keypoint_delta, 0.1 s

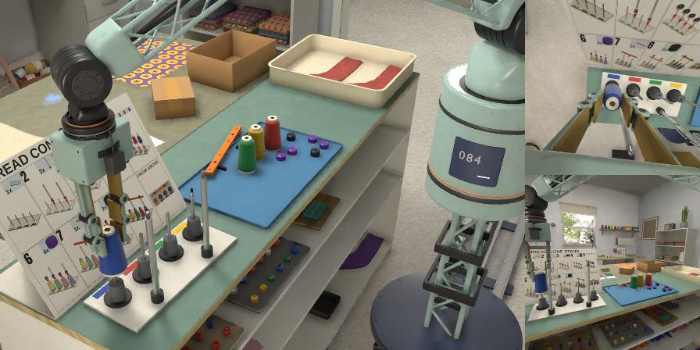R -294 757 950, 1 100 0, 54 -1 84, 43. Base. Camera 931, 0 54 84, 100 -1 0

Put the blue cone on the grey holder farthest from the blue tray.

R501537500500500504496500496 B500500500
